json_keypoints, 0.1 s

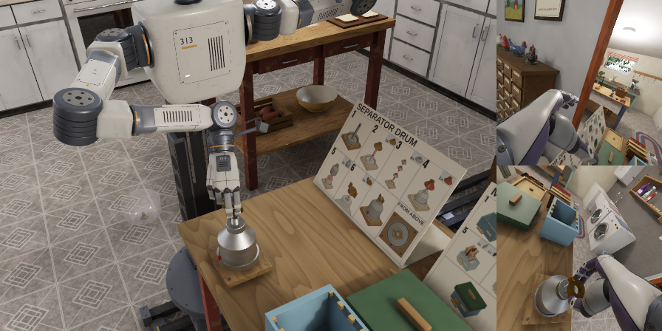R 490 -96 191, 1 -1 -100, 93 -38 1, 30, tips 15 23 124, 24 67 125, 6 68 126, -10 42 56, -22 41 51. L 390 330 613, 78 -35 -53, -53 -81 -24, 96, tips 15 12 123, 21 -106 124, 4 -106 125, -13 -107 122, -28 -104 102. Camera 1282 -403 913, -74 33 -58, 44 90 -5
{"right": {"points": [489.1, -94.6, 311.2, 467.5, -86.3, 190.9, 513.4, -104.8, 191.5], "thumb": [15.5, 23.0, 124.3], "index": [23.8, 67.2, 125.3], "middle": [6.0, 67.9, 125.6], "ring": [-10.5, 42.5, 56.2], "little": [-21.8, 41.4, 51.2]}, "left": {"points": [296.9, 371.7, 676.4, 359.3, 282.8, 599.2, 420.6, 377.2, 627.1], "thumb": [15.0, 12.0, 123.1], "index": [21.1, -105.7, 124.2], "middle": [4.0, -106.2, 125.3], "ring": [-12.6, -106.9, 121.5], "little": [-28.1, -104.4, 102.2]}}

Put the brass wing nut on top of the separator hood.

{"right": {"points": [496.8, -94.8, 302.2, 482.3, -89.0, 181.9, 514.8, -102.2, 182.5], "thumb": [16.3, 37.7, 121.2], "index": [22.7, 59.9, 123.5], "middle": [6.0, 60.4, 123.2], "ring": [-10.7, 42.8, 55.8], "little": [-21.1, 40.5, 52.0]}, "left": {"points": [296.5, 371.8, 676.5, 359.0, 282.9, 599.3, 420.3, 377.3, 627.2]}}
